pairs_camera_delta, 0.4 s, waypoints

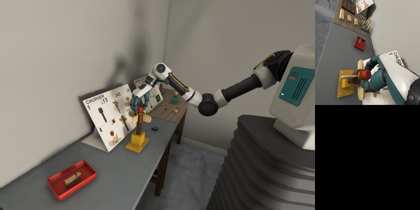R -94 22 786, -11 91 39, -79 16 -60, 36, tips 15 21 124, 24 72 125, 6 72 125, -10 40 66, -21 39 60. Base. Camera 563, 11 -92 -38

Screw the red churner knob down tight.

position x=+0 y=-1 z=+0 rotation rx=+3.7 ry=-36.6 rz=-15.5 grip=-1 thumb thumb_x=+0 thumb_y=+0 thumb_z=+0 middle middle_x=+0 middle_y=-1 middle_z=+0 ring ring_x=+0 ring_y=+0 ring_z=-1 little little_x=+0 little_y=+0 little_z=+0 | base forward=+0 left=+0 turn_left=+0.0
